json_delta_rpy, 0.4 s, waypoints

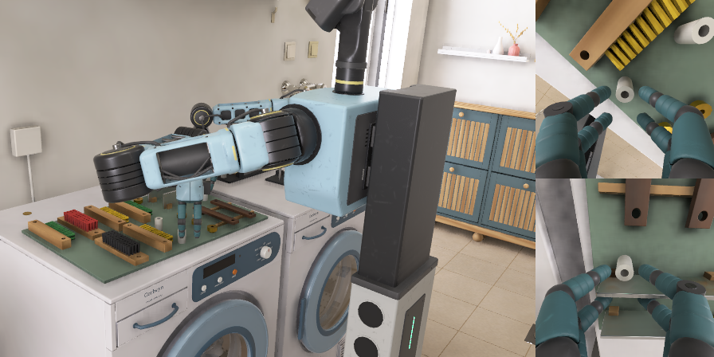R 577 -91 895, 0 0 -100, -1 100 0, 30, tips 19 -23 131, 19 23 131, -19 23 131, -19 -23 131. L 372 153 895, 0 0 -100, 71 -70 -1, 30, tips 19 23 131, 19 -23 131, -19 -23 131, -19 23 131. Base. Camera -491 999 1420, 57 -76 -30, -79 -61 6

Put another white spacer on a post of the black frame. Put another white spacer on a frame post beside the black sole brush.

{"right": {"position": {"x": -0.5, "y": -0.2, "z": -3.3}, "rotation": {"roll": 0.0, "pitch": -0.1, "yaw": 0.0}, "grip": 0.15, "thumb": {"thumb_x": 0.0, "thumb_y": 8.0, "thumb_z": 0.0}, "index": {"index_x": 0.0, "index_y": -9.0, "index_z": 0.0}, "middle": {"middle_x": 0.0, "middle_y": -8.0, "middle_z": 0.0}, "ring": {"ring_x": 0.0, "ring_y": 9.0, "ring_z": 0.0}}, "left": {"position": {"x": -0.2, "y": 0.4, "z": -3.2}, "rotation": {"roll": 0.0, "pitch": -0.1, "yaw": 0.0}, "grip": 0.17, "thumb": {"thumb_x": 0.0, "thumb_y": -6.0, "thumb_z": 0.0}, "index": {"index_x": 0.0, "index_y": 5.5, "index_z": 0.0}, "middle": {"middle_x": 0.0, "middle_y": 6.0, "middle_z": 0.0}, "ring": {"ring_x": 0.0, "ring_y": -6.0, "ring_z": 0.0}}, "base": {"forward": 0.0, "left": -0.3, "turn_left": 0.0}}
